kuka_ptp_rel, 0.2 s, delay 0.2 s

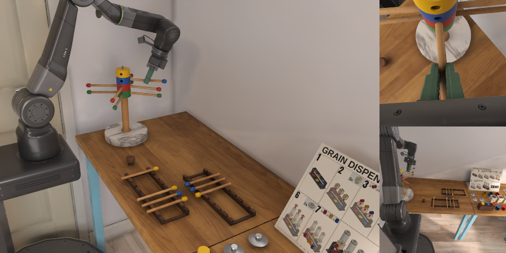R joints -6 35 71 16 92 -140, 526 47 276, -33 24 -91, 59 81 0, 8. Torso joints 484. Camera -113 -1326 800, 48 76 -44, 85 -52 2

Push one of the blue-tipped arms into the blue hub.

PTP_REL {A1 -0.29, A2 -0.45, A3 0.71, A4 0.09, A5 -0.31, A6 0.20}
GRIP(0.0)
